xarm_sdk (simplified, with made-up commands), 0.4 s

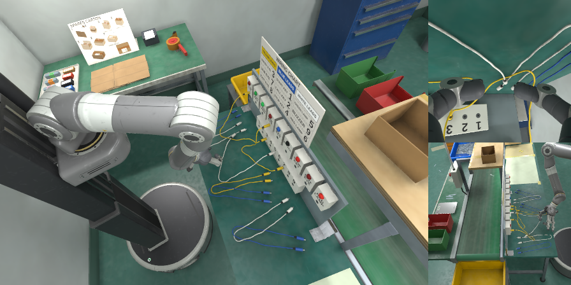R 452 -18 825, 59 26 -76, -23 96 15, 35, tips 0 -30 158, 30 124 157, 0 28 160, -30 125 157. Base. Camera 286 -576 1781, 17 53 -83, 87 -48 -13
arm.set_servo_cartesian([451.5, -17.8, 825.5, 168.6, 38.8, -173.9])
arm.set_gripper_position(194)
arm.move_thumb(0.0, -30.3, 158.0)
arm.move_index(30.3, 124.5, 157.0)
arm.move_middle(0.0, 27.9, 159.7)
arm.move_ring(-30.3, 124.7, 157.0)
base.move(0.0, 0.0, 0.0)

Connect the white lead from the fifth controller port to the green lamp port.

arm.set_servo_cartesian([491.5, 9.7, 803.9, 166.7, 36.5, -169.6])
arm.set_gripper_position(193)
arm.move_thumb(0.0, -29.9, 157.8)
arm.move_index(30.3, 124.8, 156.7)
arm.move_middle(0.0, 28.5, 159.8)
arm.move_ring(-30.3, 124.6, 157.0)
base.move(0.1, 0.0, 0.0)
